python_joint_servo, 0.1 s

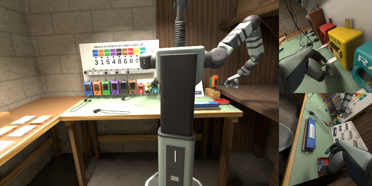R joints 152 35 -46 117 -37 -34 -104, 333 -380 173, 0 0 -100, 42 91 0, 14, tips 14 21 90, 14 58 91, 5 37 62, -9 33 55. L joints 102 5 17 83 59 4 102, 549 338 53, 47 12 -87, 27 -96 1, 3, tips 14 -27 91, 15 -49 92, 5 -36 62, -8 -33 56. Torso joints 829. Base. Camera -885 -40 447, 92 31 -25, 30 -95 -5
right.servo_j([2.661, 0.619, -0.807, 2.045, -0.642, -0.588, -1.810])
right.gripper.move(0.014)
right.move_thumb(0.014, 0.021, 0.090)
right.move_index(0.014, 0.058, 0.091)
right.move_middle(0.005, 0.037, 0.062)
right.move_ring(-0.009, 0.033, 0.055)
left.servo_j([1.779, 0.093, 0.301, 1.448, 1.028, 0.067, 1.788])
left.gripper.move(0.003)
left.move_thumb(0.014, -0.027, 0.091)
left.move_index(0.015, -0.049, 0.092)
left.move_middle(0.005, -0.036, 0.062)
left.move_ring(-0.008, -0.033, 0.056)
torso.move(0.829)
base.move(0.000, 0.000, 0.000)

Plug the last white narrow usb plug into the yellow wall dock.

right.move_thumb(0.014, 0.020, 0.091)
left.servo_j([1.779, 0.091, 0.301, 1.443, 1.028, 0.064, 1.785])
left.gripper.move(0.000)
left.move_thumb(0.014, -0.030, 0.091)
left.move_index(0.016, -0.043, 0.092)
